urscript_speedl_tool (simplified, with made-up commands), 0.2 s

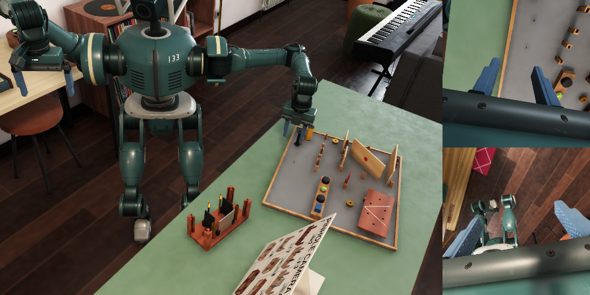R -430 582 867, 0 100 0, -100 0 -10, 110. L 322 841 1062, 0 100 -1, 92 0 -39, 49. Base. Camera 976, 5 65 76, 100 -7 0

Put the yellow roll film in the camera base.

right: speedl(in_tool([0.000, 0.000, 0.000, 0.00, 0.00, 0.00]), a=5)
right: rq_move(0)
left: speedl(in_tool([0.225, 0.056, 0.023, 0.00, 0.00, 0.00]), a=5)
left: rq_move(141)
set_base([0.000, 0.000, 0.00])
